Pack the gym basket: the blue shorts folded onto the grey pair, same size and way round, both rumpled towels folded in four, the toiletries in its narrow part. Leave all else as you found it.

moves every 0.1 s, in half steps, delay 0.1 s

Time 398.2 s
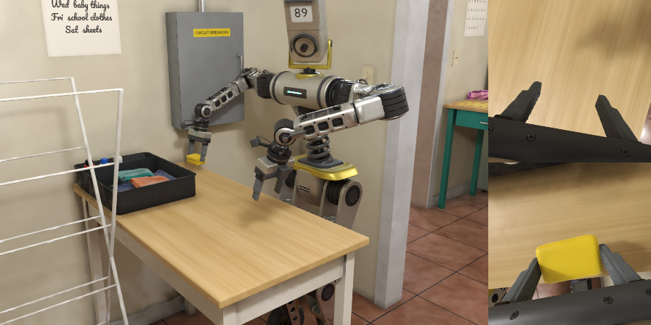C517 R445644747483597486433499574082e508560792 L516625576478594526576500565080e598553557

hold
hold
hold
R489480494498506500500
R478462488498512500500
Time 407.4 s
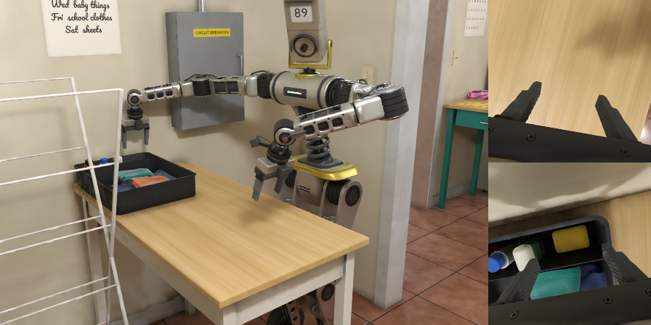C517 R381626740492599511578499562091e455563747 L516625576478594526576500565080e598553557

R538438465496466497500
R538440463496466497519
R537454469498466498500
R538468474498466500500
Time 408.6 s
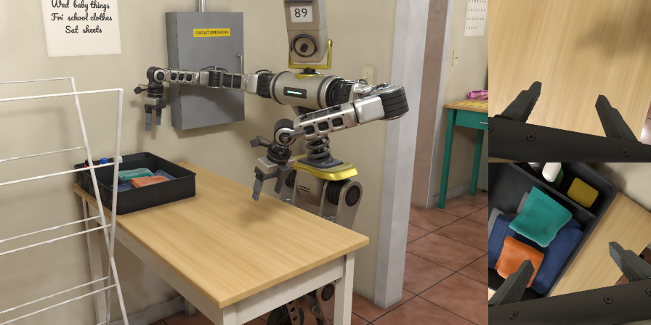C517 R406602722487599501512500599110e467558767 L516625576478594526576500565080e598553557

R538474476500466502500
R538474476500466502500
R538476476500466500500
R538476476500468500500
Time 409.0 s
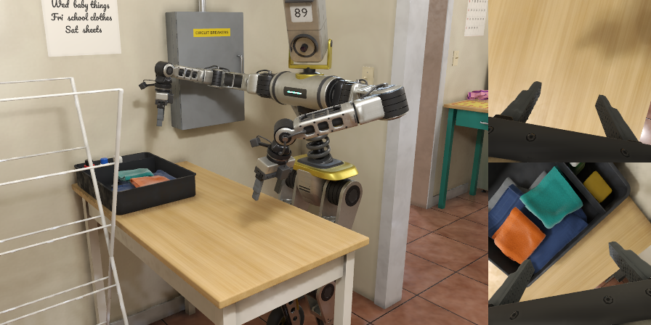C517 R414596717486599498485500599110e470558770 L516625576478594526576500565080e598553557

R538474476500468500500
R536476475500468500500
R523486485500480500500
R507496495
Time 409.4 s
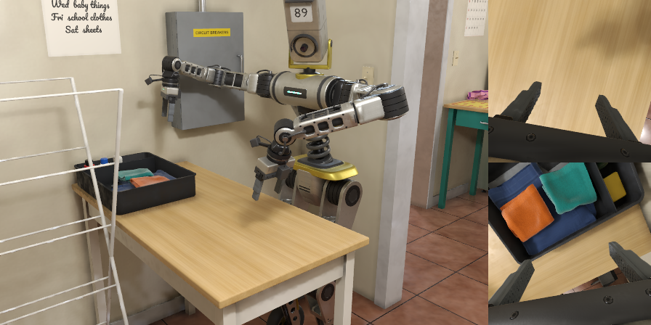C517 R422591712487599495463500593110e471557771 L516625576478594526576500565080e598553557

hold
hold
hold
hold
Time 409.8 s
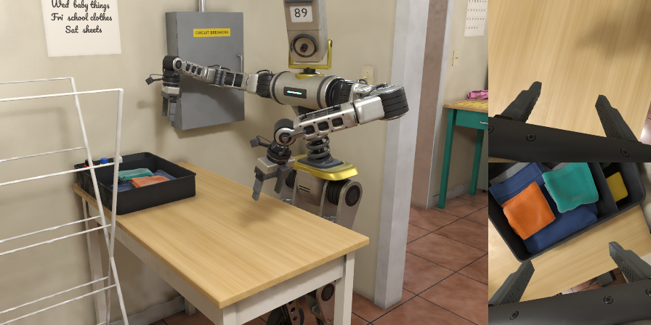C517 R422591712487599495462500592110e471557771 L516625576478594526576500565080e598553557

hold
hold
hold
hold
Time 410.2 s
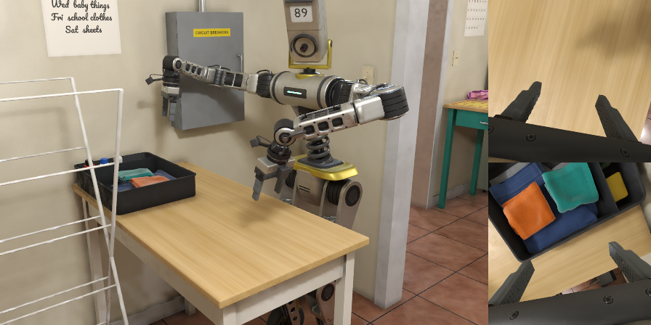C517 R422591712487599495462500593110e471557771 L516625576478594526576500565080e598553557

hold
hold
hold
hold
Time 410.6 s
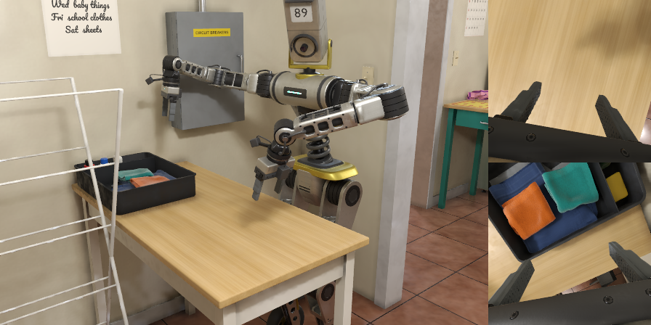C517 R422591712487599495462500593110e471557771 L516625576478594526576500565080e598553557

done
